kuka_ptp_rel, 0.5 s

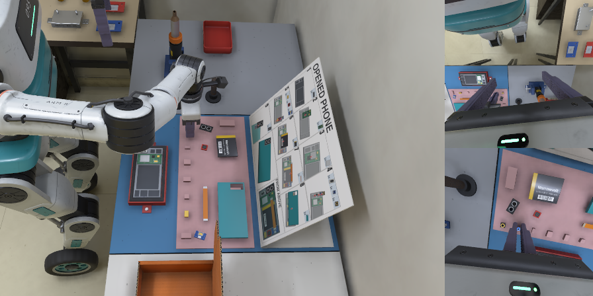R joints 95 21 -116 88 -84 66 68, 482 -96 29, 0 0 -100, -7 -100 0, 10. L joints 109 31 -77 124 -63 99 -83, 292 90 285, 0 0 -100, 0 100 0, 128. Torso joints 369. Base. Camera 398 -758 981, 15 52 -84, 98 -17 7

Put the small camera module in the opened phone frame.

R: PTP_REL {A1 6.08, A2 10.24, A3 -1.18, A4 19.25, A5 -2.88, A6 0.74, A7 11.28}
R: GRIP(6.9)
L: PTP_REL {A1 0.00, A2 -0.04, A3 -0.01, A4 -0.05, A5 0.00, A6 0.01, A7 -0.01}
